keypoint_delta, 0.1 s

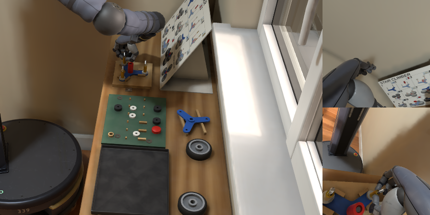R -57 1021 1535, -2 100 1, -86 -2 51, 1, tips 18 34 106, 18 56 108, 6 44 67, -10 42 59, -21 41 54. L 102 501 1656, 0 100 0, -97 0 -24, 96, tips 15 12 123, 21 -106 124, 4 -106 125, -13 -107 122, -28 -104 102. Camera 1815, 5 63 78, 100 -8 0

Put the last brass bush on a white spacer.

R500500500496500502504500498t500500501i500499500m500500500r501499501l501500500
